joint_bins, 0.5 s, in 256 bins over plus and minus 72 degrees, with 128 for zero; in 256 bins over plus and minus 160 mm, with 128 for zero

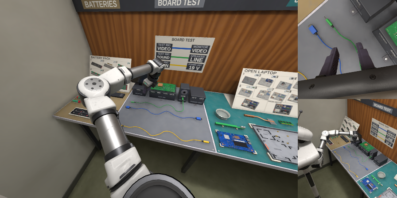R joints -53 111 96 87 92 89 -98, 830 167 136, 16 35 -92, 91 -42 -1, 37. Torso joints 558. Base. Camera 253 19 556, 74 17 -65, 22 -98 0

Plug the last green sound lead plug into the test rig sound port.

126 122 139 112 131 131 107 87 128 128 128 128
